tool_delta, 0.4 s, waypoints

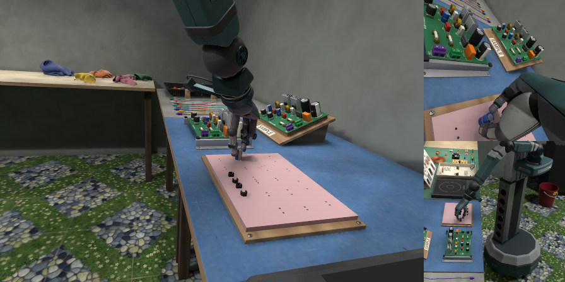R 81 199 538, 0 100 3, 64 -2 77, 12, tips 15 28 125, 15 66 126, 7 44 74. Base. Camera 1044, 3 33 94, 100 -8 0

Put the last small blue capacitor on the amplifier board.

R500500503500500500495t500506500i500494500m500500500 B500500501
